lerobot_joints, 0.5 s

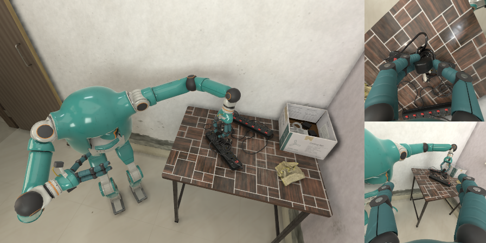R joints 73 39 3 107 126 -87 39, 414 -61 332, -36 93 -12, 88 38 29, 126, tips 0 -75 146, 12 74 147, -12 74 147. L joints 19 101 23 78 110 -102 5, 432 547 182, 2 -23 -97, -100 -9 0, 28, tips 0 22 145, 12 -18 145, -12 -27 147. Torso joints 353. Camera 977 -9 972, -63 37 -68, 51 86 0
{"right_j1.pos": 73.1, "right_j2.pos": 38.9, "right_j3.pos": 3.3, "right_j4.pos": 106.9, "right_j5.pos": 126.4, "right_j6.pos": -86.6, "right_j7.pos": 39.5, "right_grip.pos": 100, "right_thumb_x.pos": 0.0, "right_thumb_y.pos": -74.9, "right_thumb_z.pos": 145.6, "right_index_x.pos": 11.5, "right_index_y.pos": 73.6, "right_index_z.pos": 146.7, "right_middle_x.pos": -11.5, "right_middle_y.pos": 73.6, "right_middle_z.pos": 146.7, "left_j1.pos": 18.8, "left_j2.pos": 100.6, "left_j3.pos": 23.3, "left_j4.pos": 77.8, "left_j5.pos": 109.6, "left_j6.pos": -102.4, "left_j7.pos": 5.0, "left_grip.pos": 22, "left_thumb_x.pos": 0.0, "left_thumb_y.pos": 22.2, "left_thumb_z.pos": 144.6, "left_index_x.pos": 11.5, "left_index_y.pos": -18.1, "left_index_z.pos": 145.2, "left_middle_x.pos": -11.5, "left_middle_y.pos": -26.9, "left_middle_z.pos": 146.6, "t1.pos": 352.8}

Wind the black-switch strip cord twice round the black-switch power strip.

{"right_j1.pos": 72.7, "right_j2.pos": 38.8, "right_j3.pos": 3.3, "right_j4.pos": 106.9, "right_j5.pos": 126.4, "right_j6.pos": -86.7, "right_j7.pos": 39.2, "right_grip.pos": 100, "right_thumb_x.pos": 0.0, "right_thumb_y.pos": -74.9, "right_thumb_z.pos": 145.6, "right_index_x.pos": 11.5, "right_index_y.pos": 73.6, "right_index_z.pos": 146.8, "right_middle_x.pos": -11.5, "right_middle_y.pos": 73.6, "right_middle_z.pos": 146.8, "left_j1.pos": 22.2, "left_j2.pos": 109.5, "left_j3.pos": 9.6, "left_j4.pos": 86.0, "left_j5.pos": 120.7, "left_j6.pos": -94.4, "left_j7.pos": -8.9, "left_grip.pos": 10, "left_thumb_x.pos": 0.0, "left_thumb_y.pos": 9.1, "left_thumb_z.pos": 139.6, "left_index_x.pos": 11.5, "left_index_y.pos": -16.8, "left_index_z.pos": 145.1, "left_middle_x.pos": -11.5, "left_middle_y.pos": -6.7, "left_middle_z.pos": 140.0, "t1.pos": 354.7}
